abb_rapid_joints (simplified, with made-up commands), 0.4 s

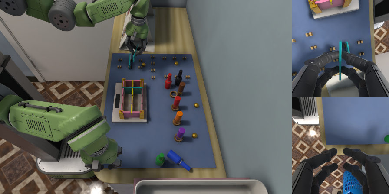R joints 20 -31 81 61 57 -144 37, 422 -320 999, 0 0 -100, 100 1 0, 11, tips 18 -14 147, 18 13 146, -18 14 146, -18 -14 146. L joints -3 -4 61 56 107 163 96, 504 178 1005, -8 0 -100, -97 24 8, 0, tips 18 6 145, 18 -7 146, -18 -7 146, -18 7 146. Torso joints 814. Base. Camera 531 -461 1570, 2 55 -83, 100 -1 2
T_ROB_R: MoveAbsJ [19.8,-31.4,81.2,61.0,56.9,-144.0,36.8], v10, fine, tool0;
T_ROB_R: g_MoveTo 11.1;
T_ROB_R: Set_thumb [18.4,-13.6,146.5];
T_ROB_R: Set_index [18.4,13.4,146.1];
T_ROB_R: Set_middle [-18.4,13.6,146.2];
T_ROB_R: Set_ring [-18.4,-13.6,146.2];
T_ROB_L: MoveAbsJ [-2.7,-4.2,61.0,56.1,107.0,162.5,95.7], v10, fine, tool0;
T_ROB_L: g_MoveTo 0.0;
T_ROB_L: Set_thumb [18.4,6.1,145.3];
T_ROB_L: Set_index [18.4,-7.3,145.9];
T_ROB_L: Set_middle [-18.4,-6.7,145.9];
T_ROB_L: Set_ring [-18.4,6.8,145.7];
Set_torso [814.2];
Set_base [0.0,0.0,0.0];

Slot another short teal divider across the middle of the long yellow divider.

T_ROB_R: MoveAbsJ [19.8,-31.3,81.1,61.0,56.9,-144.0,36.8], v10, fine, tool0;
T_ROB_R: g_MoveTo 11.3;
T_ROB_R: Set_thumb [18.4,-13.8,146.6];
T_ROB_R: Set_index [18.4,12.7,146.0];
T_ROB_R: Set_middle [-18.4,13.7,146.2];
T_ROB_R: Set_ring [-18.4,-13.7,146.2];
T_ROB_L: MoveAbsJ [-16.6,-4.0,64.1,53.8,112.1,157.5,77.3], v300, fine, tool0;
T_ROB_L: Set_thumb [18.4,-21.5,127.5];
T_ROB_L: Set_index [18.4,32.2,116.5];
T_ROB_L: Set_middle [-18.4,32.6,115.6];
T_ROB_L: Set_ring [-18.4,-32.1,116.7];
Set_base [0.1,-0.1,0.0];
